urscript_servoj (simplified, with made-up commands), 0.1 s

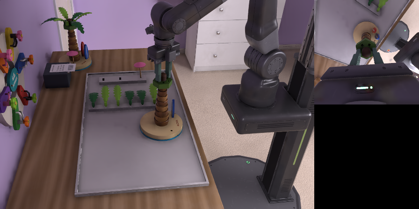R joints -18 21 96 0 63 -105, 465 63 241, 0 0 -100, -84 -55 0, 35. Torso joints 436. Base. Camera 625 1091 838, -11 -81 -57, -99 12 2
servoj([-0.3151, 0.3687, 1.6825, -0.0011, 1.0927, -1.8361])
rq_move(173)
set_torso([0.436])
set_base([0.000, 0.000, 0.0000])

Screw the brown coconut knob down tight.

servoj([-0.3161, 0.3693, 1.6802, -0.0028, 1.0943, -2.3319])
